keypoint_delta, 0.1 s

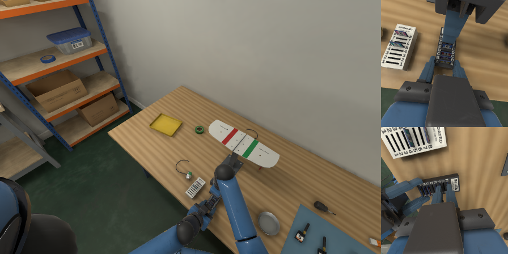R 133 824 296, 0 100 0, 66 0 75, 13. L 88 851 245, 50 64 58, 76 0 -65, 46. Base. Camera 872, 0 74 67, 100 0 0

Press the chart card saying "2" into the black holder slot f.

R500491501 L500500500514501488486501512 B500500500
